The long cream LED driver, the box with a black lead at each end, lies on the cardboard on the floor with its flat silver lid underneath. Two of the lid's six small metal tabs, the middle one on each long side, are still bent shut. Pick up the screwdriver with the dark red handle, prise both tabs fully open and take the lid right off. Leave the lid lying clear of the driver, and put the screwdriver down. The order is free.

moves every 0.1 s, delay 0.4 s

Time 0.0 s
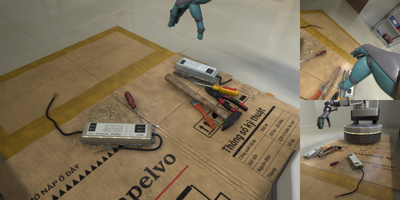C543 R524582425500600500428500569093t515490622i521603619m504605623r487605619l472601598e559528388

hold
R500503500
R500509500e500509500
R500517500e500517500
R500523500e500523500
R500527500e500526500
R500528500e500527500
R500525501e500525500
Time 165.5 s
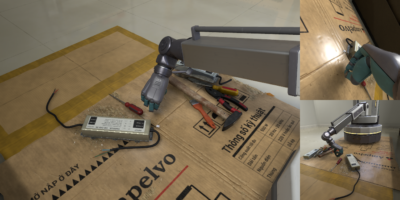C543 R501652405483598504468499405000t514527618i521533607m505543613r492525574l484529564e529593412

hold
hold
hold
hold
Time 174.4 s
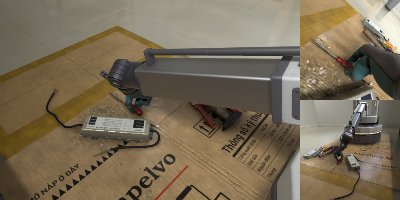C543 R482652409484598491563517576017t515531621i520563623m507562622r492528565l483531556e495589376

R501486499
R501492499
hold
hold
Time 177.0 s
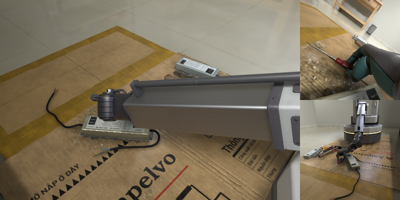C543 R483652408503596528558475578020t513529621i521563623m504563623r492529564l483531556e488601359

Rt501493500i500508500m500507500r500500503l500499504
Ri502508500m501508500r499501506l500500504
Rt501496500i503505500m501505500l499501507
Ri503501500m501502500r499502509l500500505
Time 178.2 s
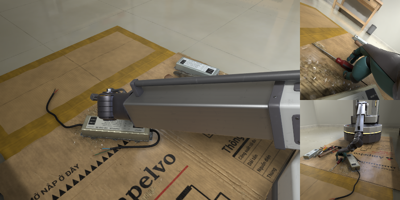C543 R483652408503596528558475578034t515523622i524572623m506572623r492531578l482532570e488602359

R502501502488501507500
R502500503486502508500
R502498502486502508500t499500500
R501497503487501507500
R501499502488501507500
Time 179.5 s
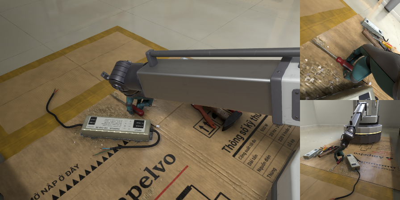C543 R483652408483598493562516577034t515523622i524572623m506572623r492531578l482532570e497590375

hold
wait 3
Rt500503500i500497500m500496500
Rt500505500i500495500m500495500
Rm500494500
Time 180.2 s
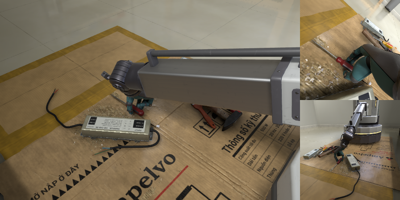C543 R483652408483598493561516577034t515523622i524572623m506572623r492531578l482532570e496590375

Rt500504500i500495500m500494500
Rt500504500i500495500m500494500
Rt500504500i500495500m500497500
Rt501507498i499497499m500496498
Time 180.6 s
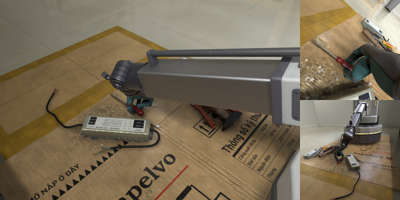C543 R483652408483598493561516577026t515527622i524568623m506567623r492531578l482532570e496590375

Rt503524490i498489497m500488494r500499496l500500498
Rt505539479i497480493m499479489l501499496
Rt506542475i497476491m498476488r500499496
Rt506542475i496475491m498475487r500499496l502500496
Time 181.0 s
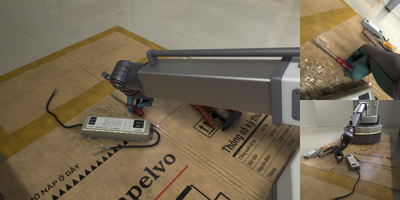C543 R483652408483598493561516577022t515528622i524565623m506564624r492531578l482532570e496590375

R499501500r500499496l502500496
Rm496474486r500499496l501500496
Rm499476487r500499496l501499496
R501502500r500499496l500499496
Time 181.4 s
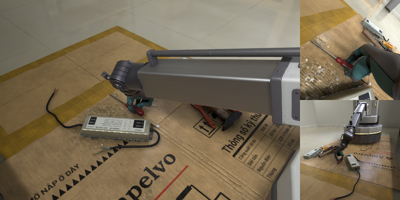C543 R483652408483598493561516577018t515531621i524564623m508564623r492530574l483531565e496590375

Rt504542475r500499496l500500497
Ri503475492r500499496
Rr500500496l500501499
hold
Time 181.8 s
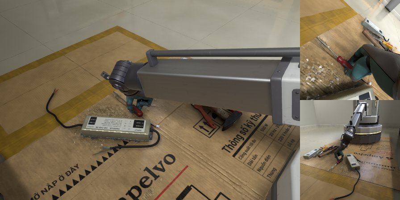C543 R483652408483598493561516577017t517531622i517564622m505562623r492529570l484530560e496590374

Rt503542475i504475491m500478488r500500497l500500499
hold
hold
hold
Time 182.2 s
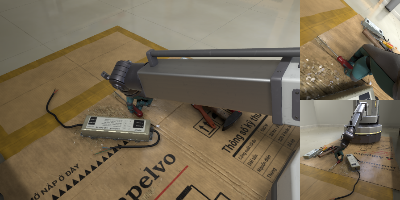C543 R483652408483598493561516577016t516531622i516563622m505561623r492529566l483531557e496590374

R502494499t502541475i504474490r500501498
R503486498
R503481498
R503483498t503542475i501478492
R502489499t506542475i500480493
Ri499483494m501476486
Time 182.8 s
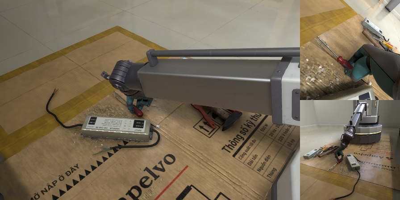C543 R483651408483598493561516577017t515531622i518563623m504562623r492529564l483531556e497587374

Rt512540476i496489496m501473485
Rt515539477m501471484
R500498500
R503490499501497501500t516538478i497486495m500470483
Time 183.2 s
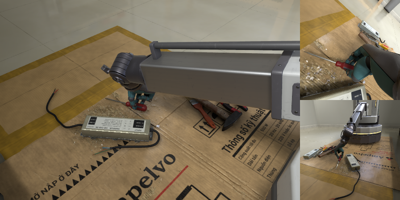C543 R484645407483598493561516577014t505532620i525557621m504565624r492529564l483531556e498583374

R506481497503493502500
R509474495505489502500i497483494
R510471495506486503500
R509476494507482504500
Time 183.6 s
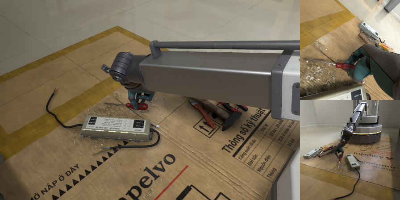C543 R484644407483598493561516577014t507534620i524560622m504565624r492529564l483531556e498582373

R506485493509479505500t512539477
R504494493509477506500
R502499493510476506500
R501502493510476506500
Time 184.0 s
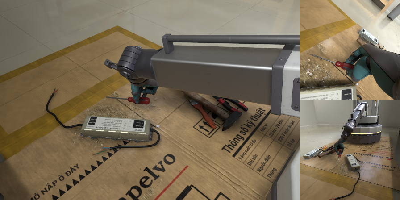C543 R488633406480598497546512588015t510533620i524561622m506564624r492529564l483531556e509574366

R501503493510476506500
R501502494510477507500
R500502493510476507500t509540476i496481493m499474485
R498501493509476506500
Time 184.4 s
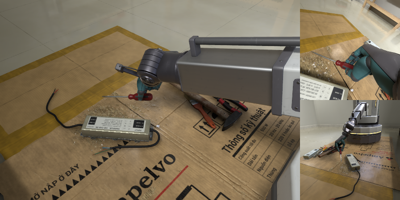C543 R489631403473596502514502599015t513532621i524561622m506563623r492529564l483531556e522576359

R498501493509477506500
R498501494507482505500
R499501496505487504500
R499500497504489503500
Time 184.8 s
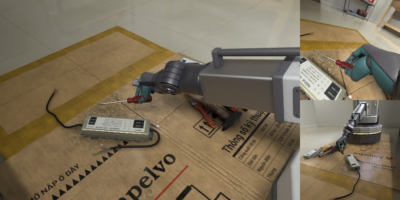C543 R488632400464593505480487597015t515532621i524562622m505562623r492529564l483531556e534581357

R499501497504490503500t504540476i497479492m500477486
R499501497504490502500
R499501497505489502500
R498500496505488503500
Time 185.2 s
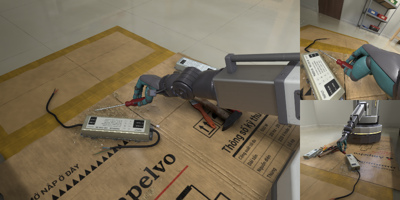C543 R487632398457590504458476588014t518532621i523562623m505561623r492529564l483531556e540584358

R497499496505488503500
R497499496505487504500
R496501495507483504500
R495503495509479505500t502540477i498480493
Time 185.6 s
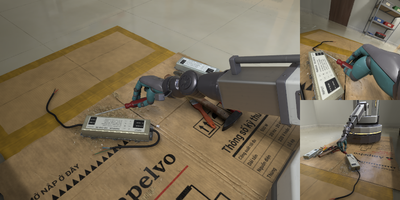C543 R487632396454589503447469579014t518532621i522562622m505561622r492529564l483531556e544586360

R494505498509478506500
R494508501508478506500
R495509502508480505500
R495509502507483504500
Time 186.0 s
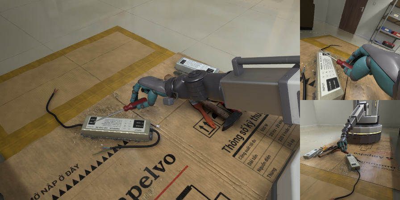C543 R485632394449586501433460562014t518532621i522562622m505561622r492529564l483531556e547590364

R497506501505487503500
R498504500503491502500
R499502500
hold
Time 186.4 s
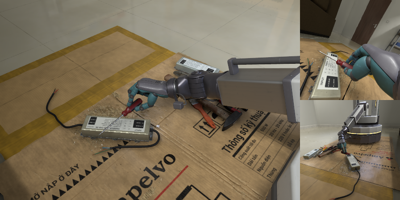C543 R482635394443582495422448535014t516532621i523562622m505561623r492529564l483531556e547597375

hold
R499500501499497500500
R498501502499492499500t502540476
R496502503499487498500
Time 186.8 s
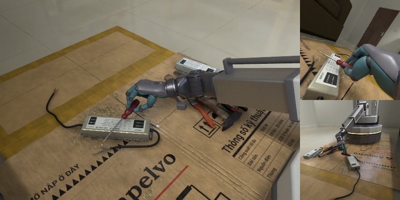C543 R481636394442581492420445524014t516532621i523561622m505561623r492529564l483531556e547599378

R495503503498484498500
R495503503498482498500
R495502503498482498500t507539478i498483494m499473485
R495503503498482497500
